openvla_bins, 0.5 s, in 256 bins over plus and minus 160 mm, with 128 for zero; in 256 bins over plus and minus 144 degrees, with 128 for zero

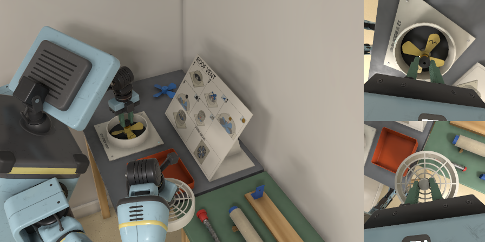R -49 219 1182, 21 43 88, 87 32 -37, 27. L -218 3 1603, 1 76 65, 77 -42 48, 27. Base. Camera 1118, -1 -76 -65

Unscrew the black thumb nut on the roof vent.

128 128 128 128 128 128 37 127 128 128 128 88 93 34 128 128 128
